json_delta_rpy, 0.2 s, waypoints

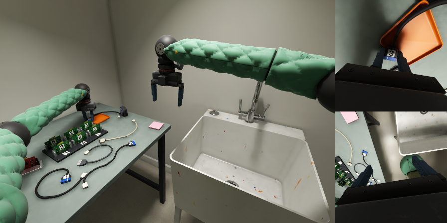R 694 335 300, 0 0 -100, 0 -100 0, 110. L 738 960 26, -1 0 -100, 54 -84 0, 34. Head 27 26. Camera 145 51 558, 80 41 -45, 45 -89 0

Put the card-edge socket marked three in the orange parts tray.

{"right": {"position": {"x": 0.1, "y": -0.2, "z": 0.0}, "rotation": {"roll": -0.1, "pitch": 0.1, "yaw": 0.1}}, "left": {"position": {"x": 5.5, "y": -1.6, "z": 8.5}, "rotation": {"roll": -0.1, "pitch": 0.0, "yaw": 0.7}, "grip": 0.00}}
